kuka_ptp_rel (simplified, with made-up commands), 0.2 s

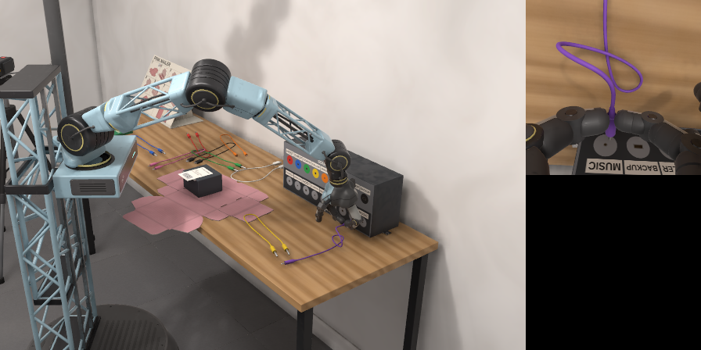R joints 27 61 33 77 -26 41 -122, 907 -65 65, 18 18 -97, -63 77 3, 4, tips 0 -16 158, 30 95 177, 0 11 161, -30 94 177. Torso joints 537. Base. Camera 612 -1929 1112, 1 91 -42, 100 -1 0

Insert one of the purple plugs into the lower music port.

PTP_REL {A1 -0.40, A2 0.47, A3 -0.36, A4 -0.42, A5 0.08, A6 -0.53, A7 0.87}
GRIP(0.0)
